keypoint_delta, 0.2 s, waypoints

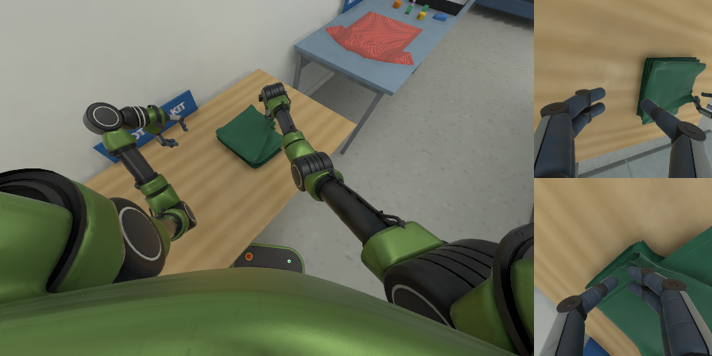R 4 656 705, -5 97 25, 19 26 -95, 12, tips 0 -15 145, 12 14 147, -12 14 146. L -341 541 458, 22 94 26, 65 -34 68, 49, tips 0 33 145, 12 -32 147, -12 -32 146. Base. Camera 773, 0 89 45, 100 0 0

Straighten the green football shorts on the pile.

R502507502497498504499500496t500500500i500500500m500501500 L500500500t500500500i500499499m500500500 B500500500
